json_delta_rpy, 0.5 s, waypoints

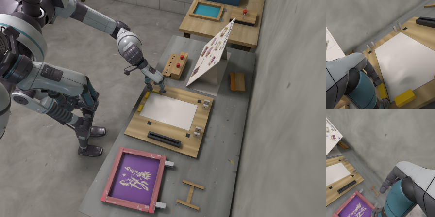R 442 -534 518, 0 0 -100, 100 0 0, 26, tips 22 26 153, 22 90 155, 9 54 93. L 629 -73 40, 6 -1 -100, -95 32 -6, 23, tips 21 -28 153, 22 -86 155, 9 -56 79. Base. Camera 672 -872 997, 0 57 -82, 100 0 0

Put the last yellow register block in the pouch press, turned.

{"right": {"position": {"x": -0.1, "y": -0.2, "z": 0.1}, "thumb": {"thumb_x": 0.2, "thumb_y": -0.1, "thumb_z": 0.7}, "index": {"index_x": -0.1, "index_y": 0.2, "index_z": 0.0}, "middle": {"middle_x": 0.0, "middle_y": 0.0, "middle_z": 0.1}}, "left": {"position": {"x": 0.1, "y": 0.0, "z": -2.0}, "grip": 0.20, "thumb": {"thumb_x": 0.0, "thumb_y": 0.9, "thumb_z": -0.1}, "index": {"index_x": 0.0, "index_y": -1.3, "index_z": 0.1}, "middle": {"middle_x": 0.0, "middle_y": 0.0, "middle_z": -0.1}}, "base": {"forward": 0.1, "left": 0.2, "turn_left": 0.0}}
